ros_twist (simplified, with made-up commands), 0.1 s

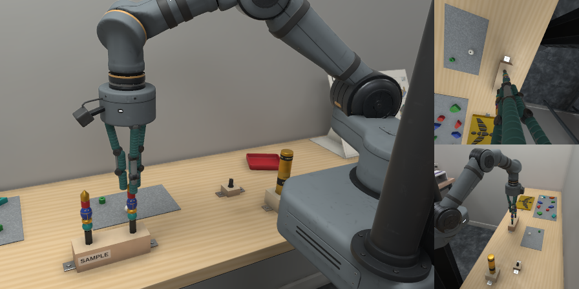R 371 366 1021, 0 0 -100, -50 -87 0, 15. Camera -275 536 1393, 80 -45 -39, -47 -88 6

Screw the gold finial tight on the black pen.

twist: {linear: {x: 0.009, y: 0.004, z: 0.000}, angular: {x: -0.01, y: 0.01, z: -0.39}}
gripper: {position: 0.009}
